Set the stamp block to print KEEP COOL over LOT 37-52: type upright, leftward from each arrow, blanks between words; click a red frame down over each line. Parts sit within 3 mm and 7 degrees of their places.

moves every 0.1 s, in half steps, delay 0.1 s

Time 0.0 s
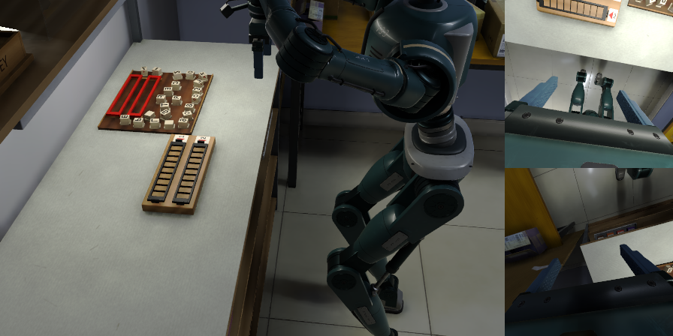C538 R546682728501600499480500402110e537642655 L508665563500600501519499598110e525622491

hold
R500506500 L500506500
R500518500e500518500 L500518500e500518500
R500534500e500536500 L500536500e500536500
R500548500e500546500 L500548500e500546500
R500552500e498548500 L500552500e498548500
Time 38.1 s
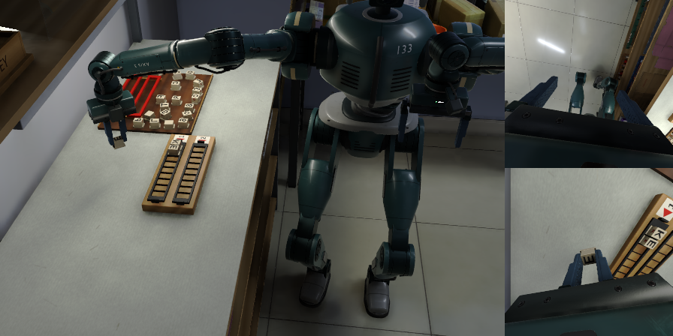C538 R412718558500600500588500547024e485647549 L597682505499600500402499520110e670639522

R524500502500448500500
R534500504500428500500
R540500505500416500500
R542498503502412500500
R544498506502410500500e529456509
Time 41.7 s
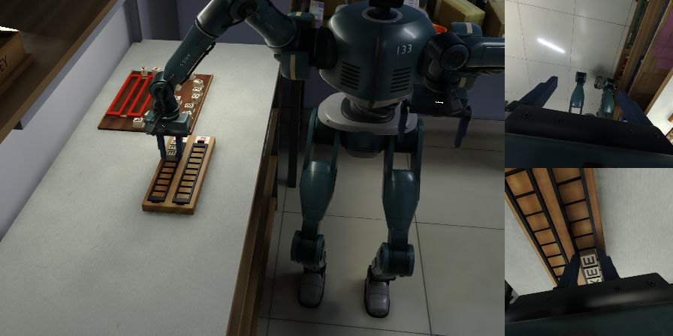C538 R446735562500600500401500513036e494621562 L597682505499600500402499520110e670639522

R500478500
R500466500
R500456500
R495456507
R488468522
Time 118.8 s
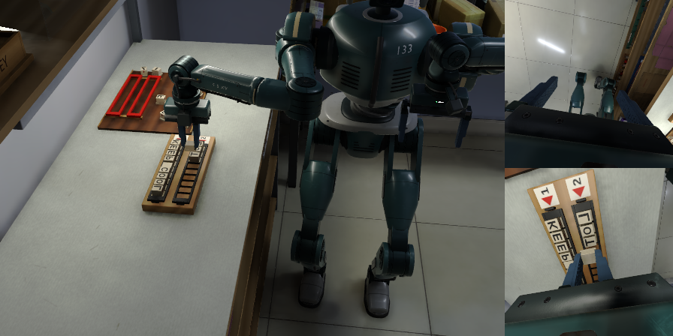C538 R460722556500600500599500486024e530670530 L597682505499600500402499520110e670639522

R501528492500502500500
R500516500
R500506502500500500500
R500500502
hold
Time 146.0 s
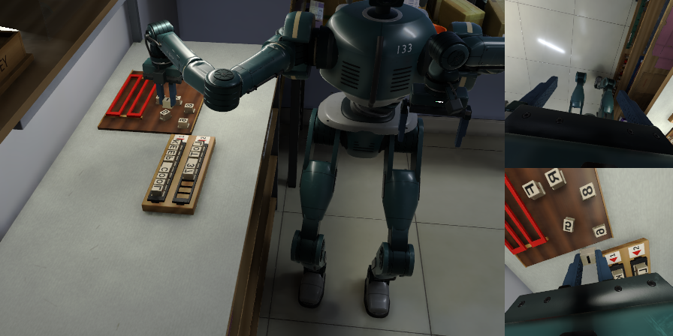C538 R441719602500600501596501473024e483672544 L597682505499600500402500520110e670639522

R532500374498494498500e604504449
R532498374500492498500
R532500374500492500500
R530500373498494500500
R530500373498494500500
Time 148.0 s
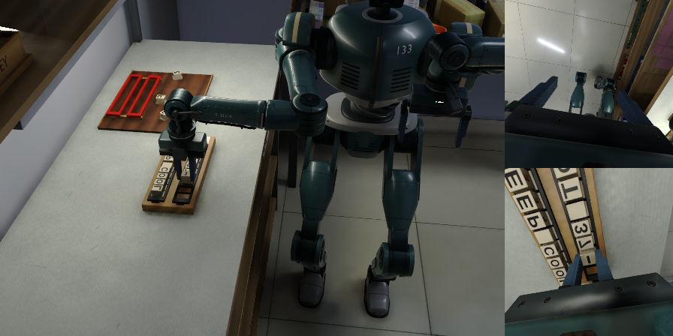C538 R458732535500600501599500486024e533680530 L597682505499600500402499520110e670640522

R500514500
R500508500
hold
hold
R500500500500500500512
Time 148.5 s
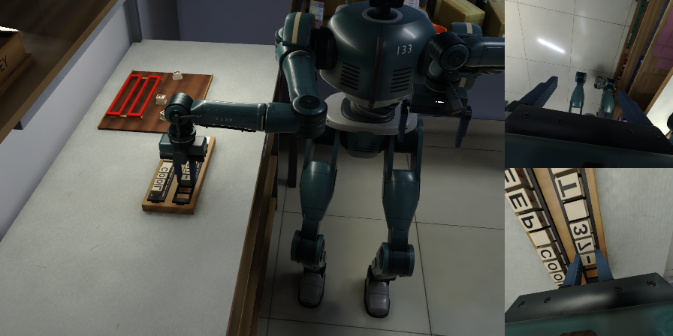C538 R458734535500600501599500486024e533682530 L597682505499600500402499520110e670640522

hold
hold
hold
R500492500
R500480500
R500464500
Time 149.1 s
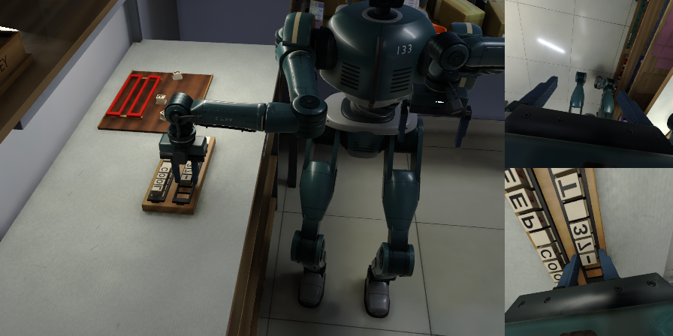C538 R458734535500600501599500486036e533682530 L597682505499600500402499520110e670640522

R500454502
R498456510500498500500
R493464527500492500500
R484474554500482500500
R475482585500472500500
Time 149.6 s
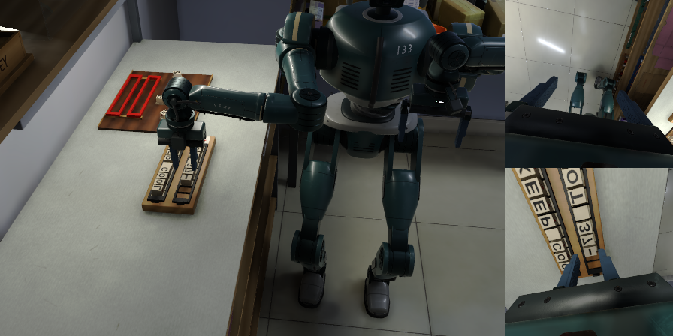C538 R457724538500600500599500488036e532676529 L597682505499600500402499520110e670640522

R469490606500464500500
R467496618500458500500
R464500624500456500500
R464502626502458500500
R464502626502458500500
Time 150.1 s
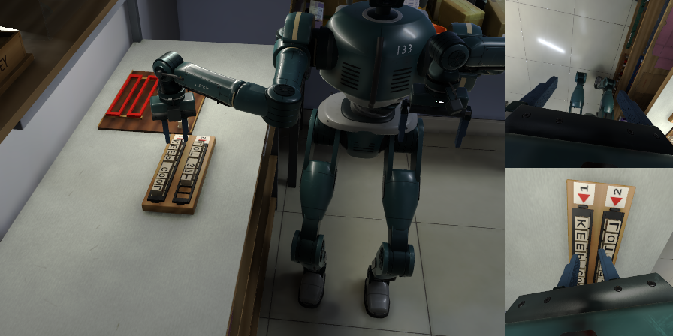C538 R449721565500600499598500521036e515674531 L597682505499600500402499520110e670640522

R466500624502456500500
R466500624502456500500
R466500624502456502500
R466508622502458502500
R467518616502460500500
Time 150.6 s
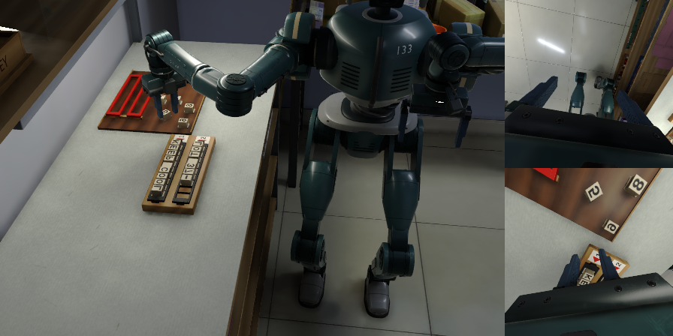C538 R440721598500600500582500557036e488672541 L597682505499600500402499520110e670640522

R473536597502466500500
R480552568500476500500
R489548537500486500500
R496524513
R500506502
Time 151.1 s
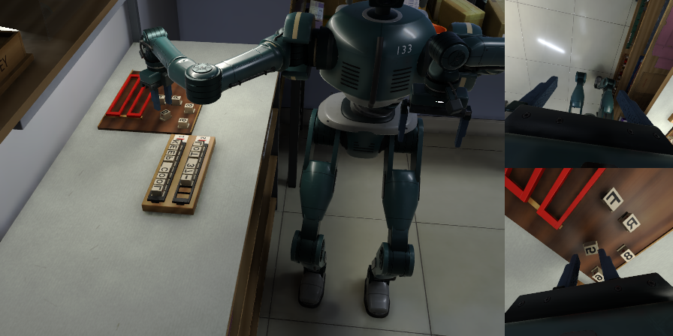C538 R434731620501600500565500576036e471674555 L597682505499600500402499520110e670640522

R500500500502500502500
hold
hold
R502510500
R504520501500498500500
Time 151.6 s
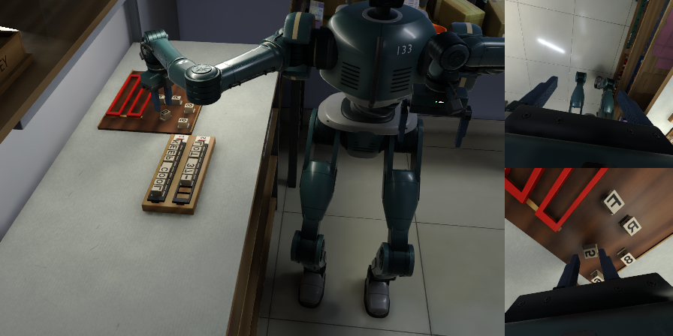C538 R434731621500600500564500576036e471674555 L597682505499600500402499520110e670640522

R504528501
R502528500
R500522500
R500512498500500500476
R500504500
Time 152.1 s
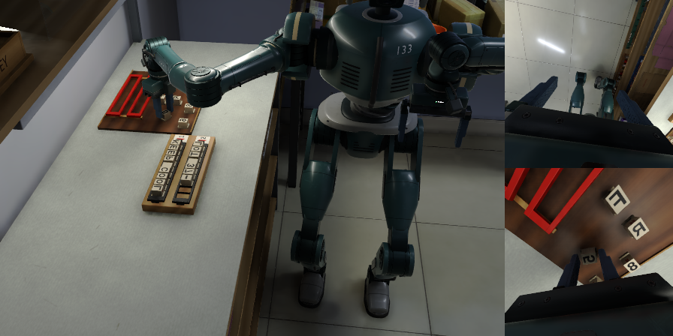C538 R434737621500600500564500577036e471676555 L597682505499600500402499520110e670639522

hold
hold
R500498500
R500486500
R500472500
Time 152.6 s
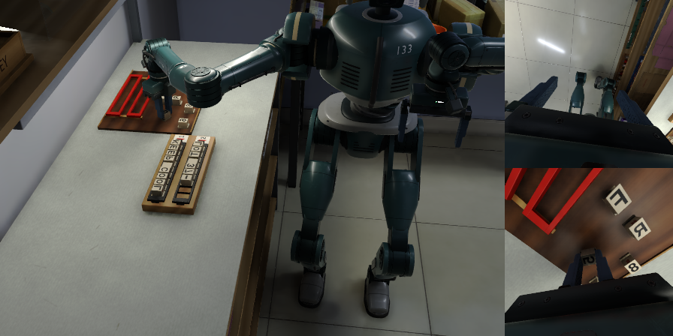C538 R434738621500600500564500577024e471676555 L597682505499600500402499520110e670640522

R500458500
R503448496500502500500
R505440481500506500500
R509438459498512500500e525488474
R517448426498524498500
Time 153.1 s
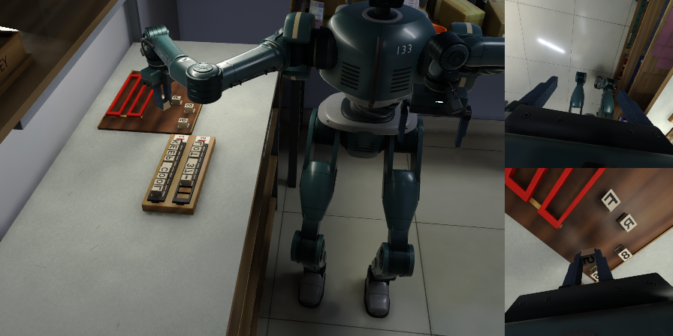C538 R435726619500600500565500576024e472672554 L597682505499600500402500520110e670639522

R526464397500534498500
R530482375500540500500
R531494369500542500500
R531500367498542500500
R533500368498542500500
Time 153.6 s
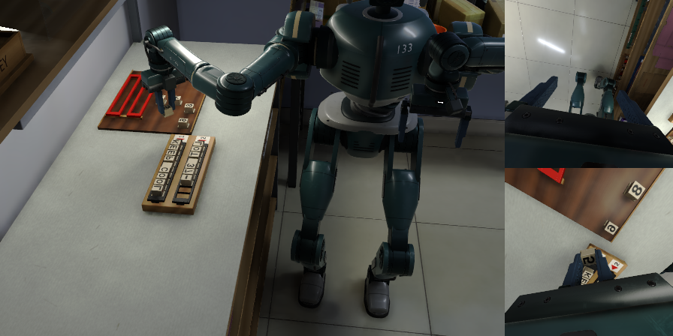C538 R441718592500600501585500553024e493672538 L597682505500600500402500520110e670639522

R534500366498544498500
R534500366498544498500
R531500367498544500500
R533500370498544500500
R532506374498542500500
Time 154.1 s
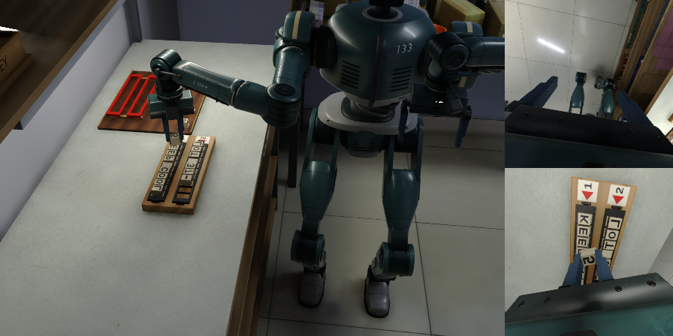C538 R450718557500600501599500516024e520674530 L597682505499600500402500520110e670639522

R529514383498538500500
R521524412498530500500
R514532444498520500500
R504534474500510500500
R499528492
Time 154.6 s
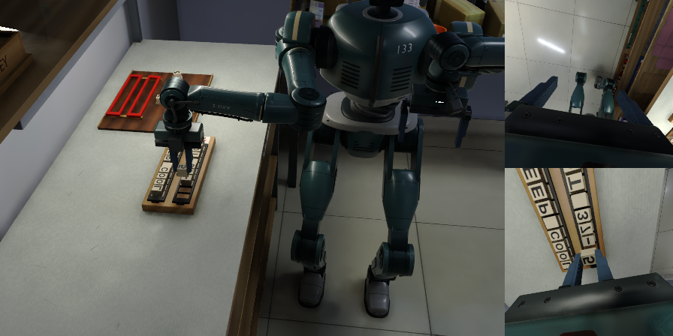C538 R457723531500600500599500487024e532677529 L597682505499600500402500520110e670639522

R500516500
R500506502
hold
hold
hold
R500514500
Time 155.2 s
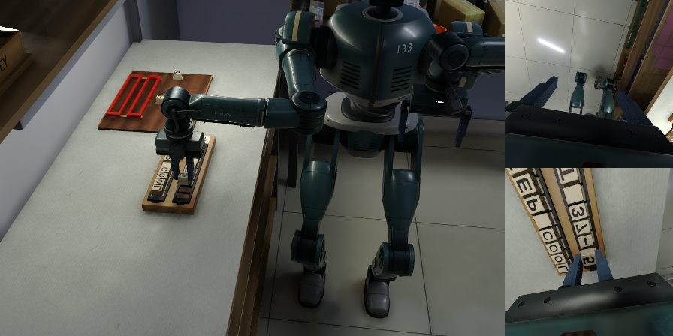C538 R457727530500600500599500485024e532679530 L597682505499600500402499520110e670639522

R498528500
R498530500
R500522500
R500516500
R500512500
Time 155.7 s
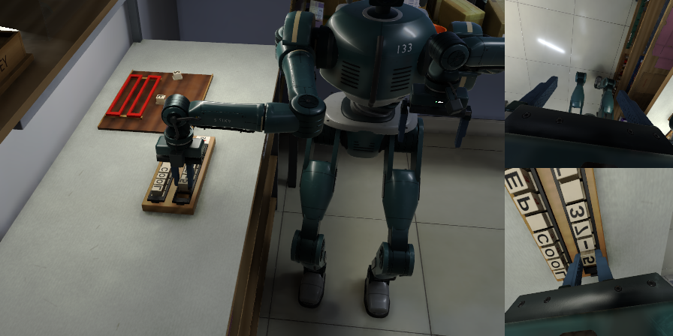C538 R457732530500600501599500485024e532682530 L597682505499600500402499520110e670639522

R500508500
hold
hold
R500502498498500500512
hold
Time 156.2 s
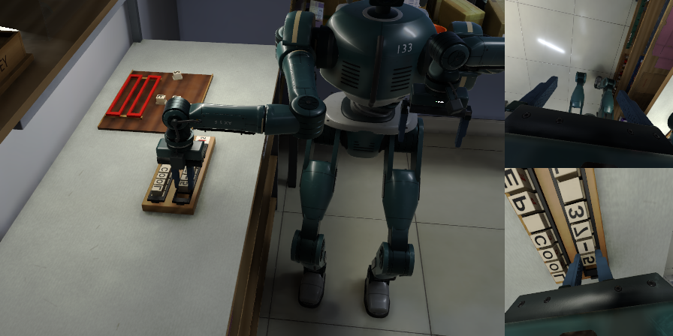C538 R457734530500600501599501485024e532682530 L597682505499600500402499520110e670639522

hold
hold
R500498500
R500486500
R500472502
R500460502
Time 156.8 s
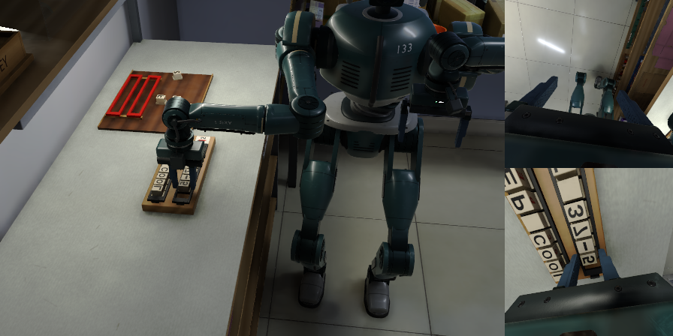C538 R457733529500600500599500485036e532682530 L597682505499600500402499520110e670639522

R499454504
R499460518
R495470542500498500500
R488482577502494500500
R485490607500490500500
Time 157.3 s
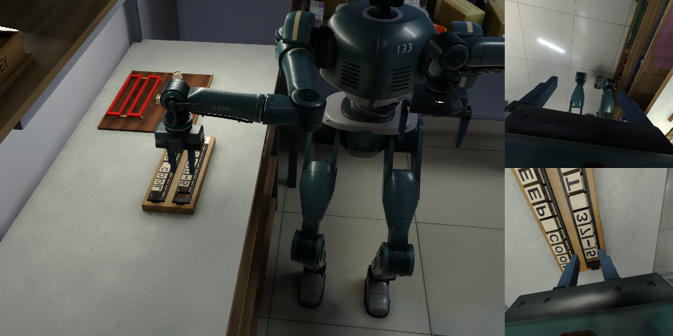C538 R457723534500600500599500486036e531677529 L597682505499600500402499520110e670639522

R484496627500490500500
R484498637500490500500
R484500639502490500500
R482502639502488500500
R482502639502488500500
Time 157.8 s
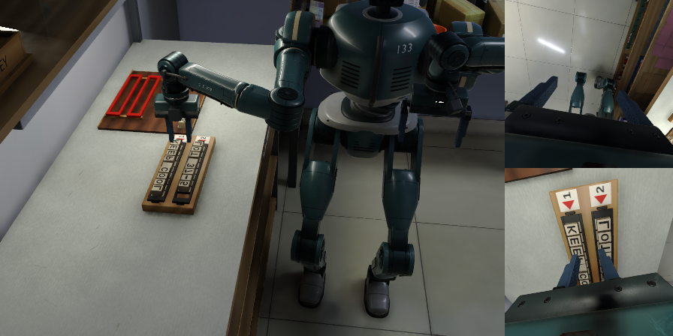C538 R452721567500600499600500495036e517677530 L597682505499600500402499520110e670639522

R484500639502490500500
R484500637502490500500
R482502639502488500500
R482502639502488500500
R484500639502488500500
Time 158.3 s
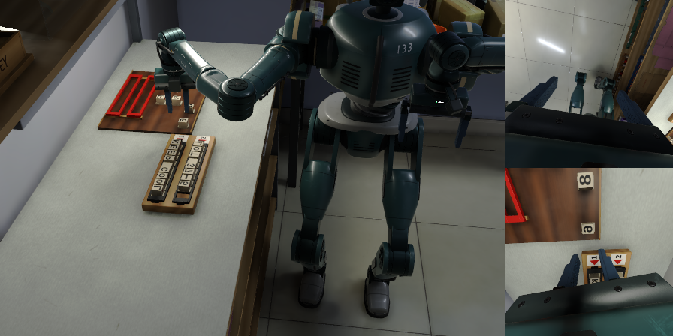C538 R448722603500600500600500505036e488675541 L597682505499600500402499520110e670639522

R484500639502490500500e397500600
R484500639500490500500
R484500639502490500500
R484500639502490500500
R484500637502490500500
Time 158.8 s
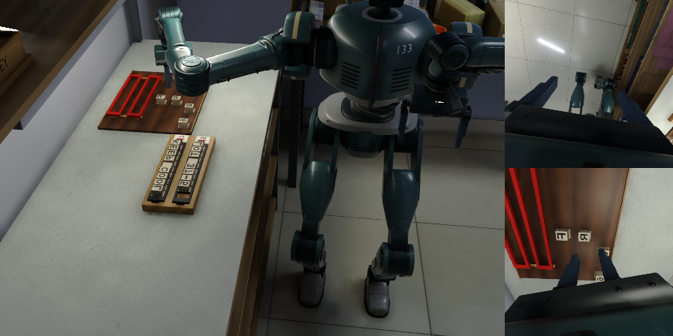C538 R443722640500600499599500515036e461673568 L597682505499600500402499520110e670639522

R484502637502488500500
R483512631502490500500
R485526621500490502500
R488544591
R490554557502496502500
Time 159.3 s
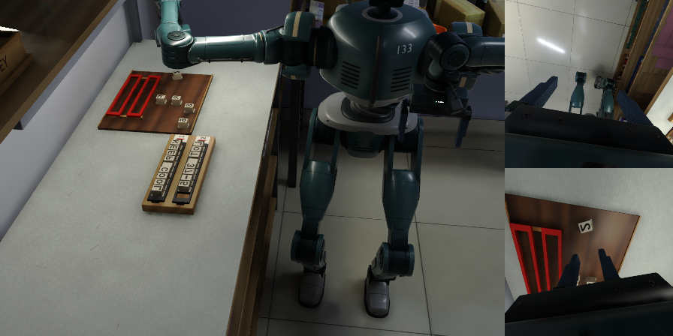C538 R439724675501600499597500524036e451672602 L597682505499600500402499520110e670639522

R492538525
hold
hold
hold
R500500500
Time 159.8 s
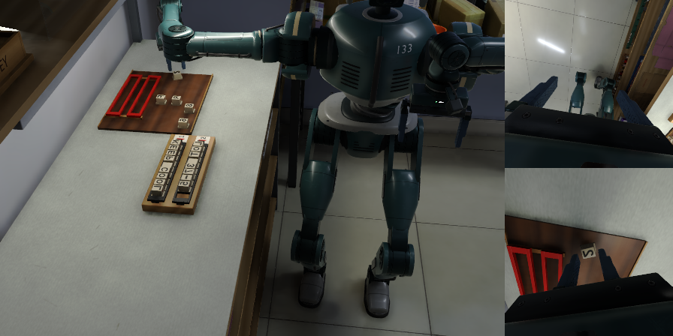C538 R438732683500600500597500526036e451673609 L597682505499600500402499520110e670639522

R500502500
R498508500
R498516502
R498524502
R500528500
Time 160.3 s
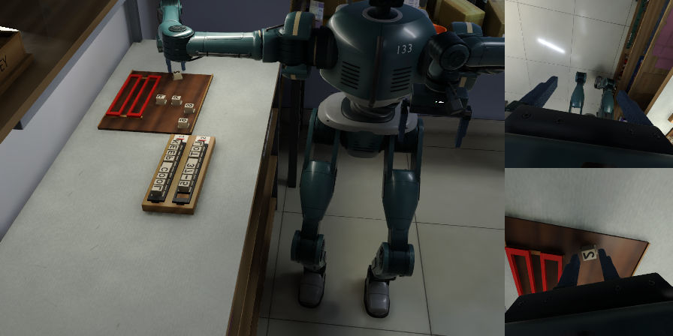C538 R437734683500600500597500526036e451673609 L597682505499600500402499520110e670639522

R500522500
R500512500500498500476
hold
hold
hold
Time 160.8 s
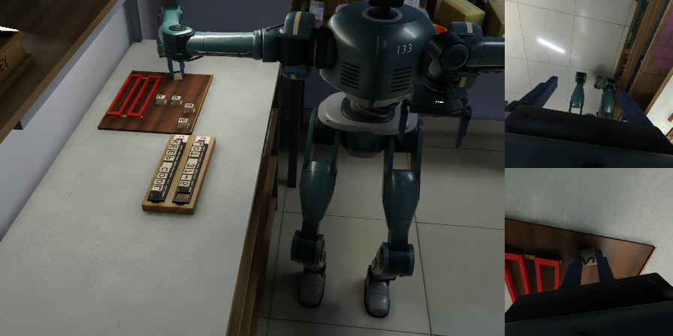C538 R437738683500600500596500527025e451673610 L597682505499600500402499520110e670639522

hold
R500488500
R500472500
R500456500
R501448496
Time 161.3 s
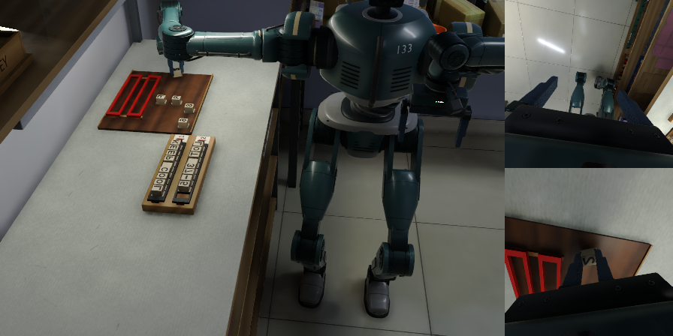C538 R437734683500600500596500527024e451673610 L597682505499600500402499520110e670639522

R501440480500492498500
R505438460500480498500
R507448428500464500500e502504431
R510466398500450500500e509506404
R513484378500442500500e518506383
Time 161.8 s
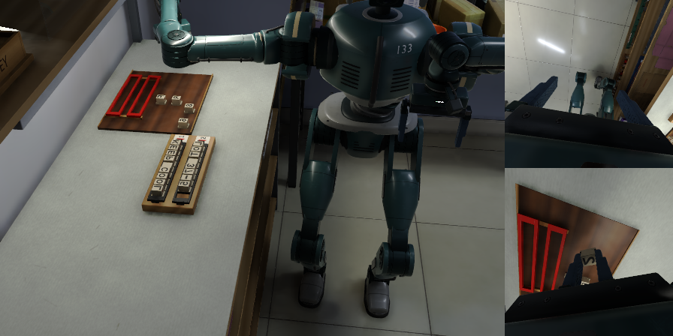C538 R438720672500600501590500545024e451673601 L597682505499600500402500520110e670639522

R515494371498438500500
R515500369498436498500
R515500367500434498500
R515502367500434500500
R515502367498436500500e581474386
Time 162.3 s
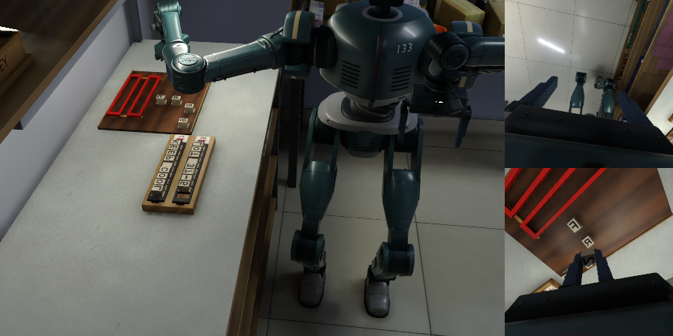C538 R443718638500600501550499586024e461674569 L597682505500600500402500520110e670639521

R515500369498436498500
R513498368500434500500
R513498368500436500500
R515500367498436500500
R515500369498436500500
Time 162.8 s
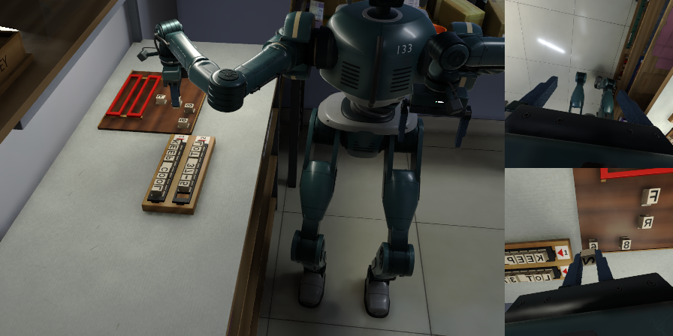C538 R447718603500600501493499600024e486671542 L597682505499600500402500520110e670639522

R515500369500436500500
R515500369500436500500
R515500369498436500500
R515498369498436500500
R515498369500436500500
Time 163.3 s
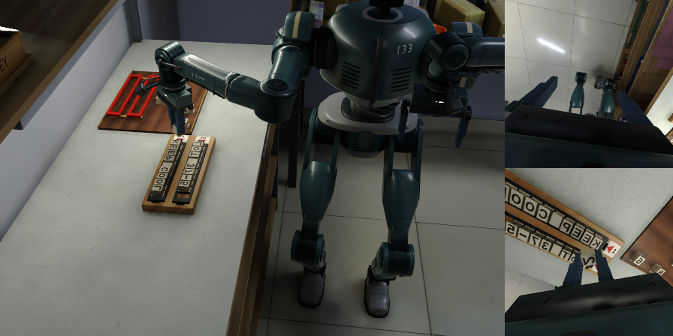C538 R451719568500600500438500578024e513672531 L597682505499600500402500520110e670639522

R515498369500436500500
R515500371498438500500
R514506376498440500500
R514514387498444500500
R511524415500458500500
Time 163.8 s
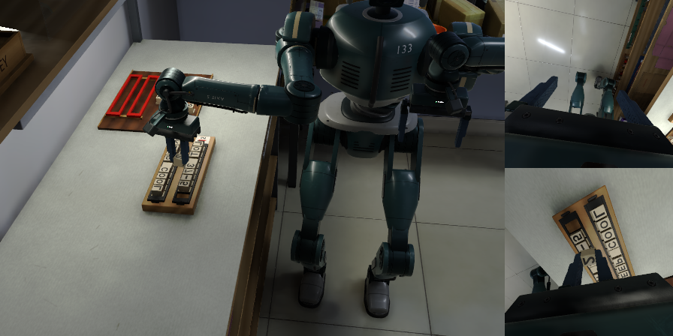C538 R455719534500600501405500532024e529672529 L597682505499600500402500520110e670639522

R506532444500474502500
R503534474498488502500
R501528492498496500500
R498516500
R498506502
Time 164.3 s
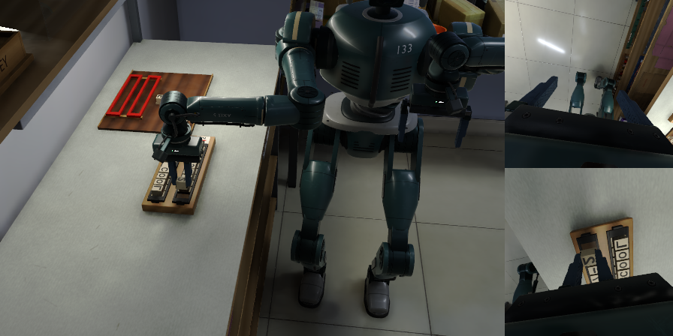C538 R457727524500600500401500515024e531676529 L597682505499600500402499520110e670639522

hold
hold
R498514498
R499530496
R498530498
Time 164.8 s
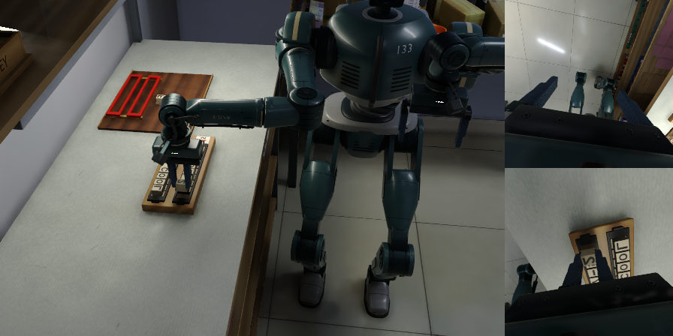C538 R456729523500600500401500515024e531676529 L597682505499600500402499520110e670639522

R500520500
R500516500
R500514500
R500508500
hold
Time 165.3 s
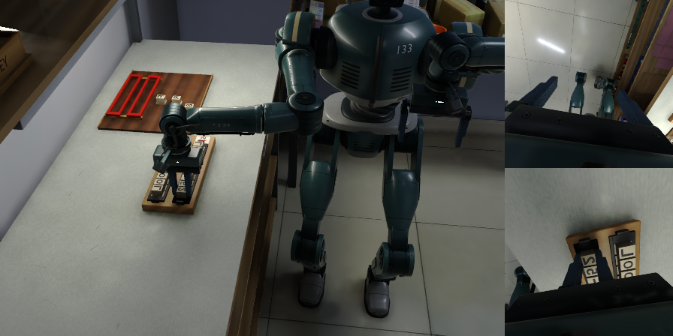C538 R456734523500600500401500515024e531679530 L597682505499600500402499520110e670639522

hold
R500502500500500500510
hold
hold
hold
R500492500
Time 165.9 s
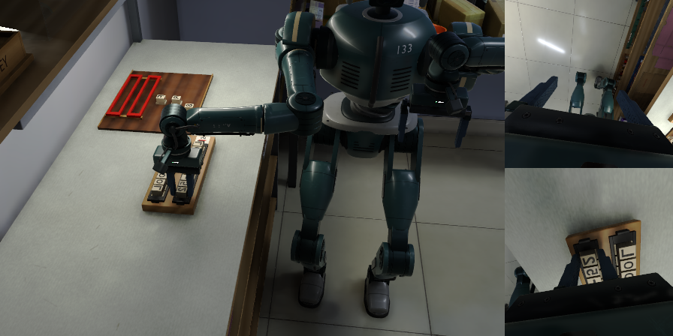C538 R456735523500600500401500515034e531680530 L597682505499600500402499520110e670639522

R500478500
R500464500
R500456500
R496456510500500500519
R487464526
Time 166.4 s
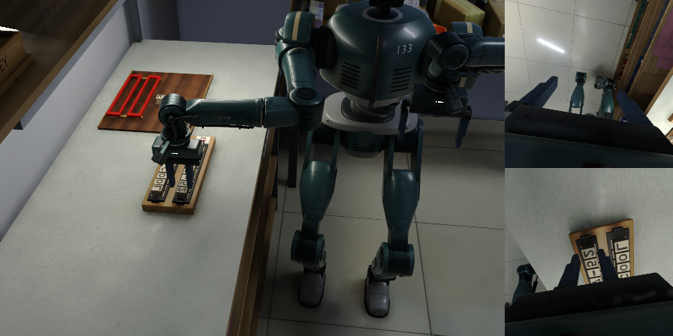C538 R456727523500600500401500515034e531676529 L597682505499600500402499520110e670639522

R475476552
R461484583
R451490607
R444496620
R442500624
